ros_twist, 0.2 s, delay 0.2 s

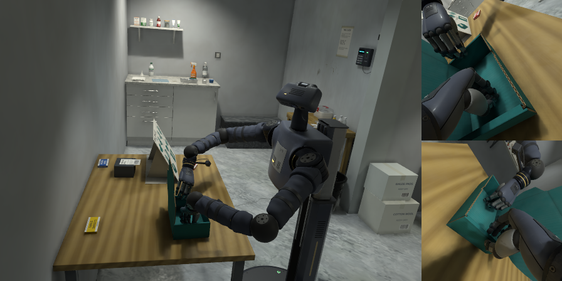R 533 -84 74, 30 11 -95, -8 99 9, 14, tips 16 33 123, 21 61 124, 4 64 125, -13 61 122, -27 63 109. L 502 82 16, 0 -1 -100, -6 100 -1, 0, tips 12 -41 121, 22 -47 124, 3 -49 124, -13 -51 122, -28 -53 109. Base. Camera 654 1284 861, -16 -93 -34, -99 14 8

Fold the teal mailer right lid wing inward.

right_twist: {linear: {x: 0.000, y: -0.017, z: 0.059}, angular: {x: -0.10, y: 0.61, z: 0.05}}
right_gripper: {position: 0.023}
right_thumb: {thumb_x: 0.000, thumb_y: 0.000, thumb_z: 0.000}
right_index: {index_x: 0.000, index_y: 0.000, index_z: 0.000}
right_middle: {middle_x: 0.000, middle_y: 0.000, middle_z: 0.000}
right_ring: {ring_x: 0.000, ring_y: 0.000, ring_z: 0.000}
right_little: {little_x: 0.000, little_y: 0.000, little_z: 0.000}
left_twist: {linear: {x: 0.000, y: 0.000, z: 0.000}, angular: {x: 0.00, y: 0.00, z: 0.00}}
left_gripper: {position: 0.000}
left_thumb: {thumb_x: 0.000, thumb_y: 0.001, thumb_z: -0.006}
left_index: {index_x: 0.000, index_y: 0.000, index_z: 0.000}
left_middle: {middle_x: 0.000, middle_y: 0.000, middle_z: 0.000}
left_ring: {ring_x: 0.000, ring_y: 0.000, ring_z: 0.000}
left_little: {little_x: 0.000, little_y: 0.000, little_z: 0.000}
cmd_vel: {linear: {x: 0.000, y: 0.000}, angular: {z: 0.00}}
